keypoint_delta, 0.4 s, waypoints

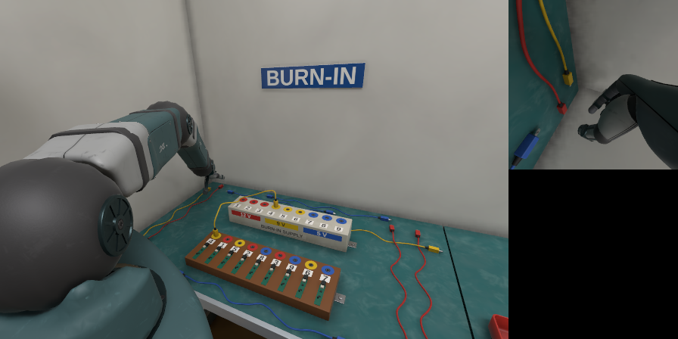R -181 446 992, 53 57 63, -77 1 64, 14, tips 15 26 124, 15 67 125, 7 43 74. Base. Camera 508, -2 39 92, 100 6 0

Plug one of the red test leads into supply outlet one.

R498554499497499504503499498t500500499i501500499m500500500 B500500500
